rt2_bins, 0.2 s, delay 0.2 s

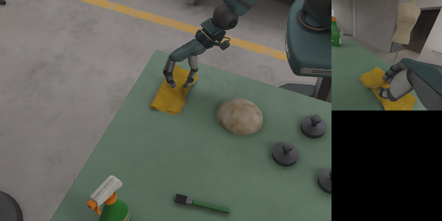R 495 380 31, 6 53 -85, 98 12 14, 24, tips 15 27 124, 21 67 125, 4 66 125. Camera 393 1379 1231, 9 -59 -80, -99 -11 -3

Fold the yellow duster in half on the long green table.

0 118 130 133 128 128 131 189 128 128 128 128 128 128 128 128 128
